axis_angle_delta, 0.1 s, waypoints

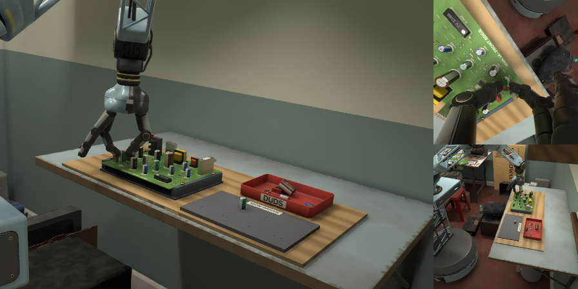R 653 408 879, -4 1 -100, -83 56 4, 9, tips 0 -17 175, 30 101 174, 0 15 177, -30 102 174. Base. Camera -1 -534 1213, 71 66 -26, 69 -72 8

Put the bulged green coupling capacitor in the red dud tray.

position: 0.7 -0.7 1.7; rotation: 0.38 -0.60 -0.71 0.7; gripper: 0.0; thumb: 0.0 1.4 -0.6; index: 0.0 -0.2 0.1; middle: 0.0 -2.3 -1.0; ring: 0.0 0.6 -0.4
base: 0.1 0.0 0.0
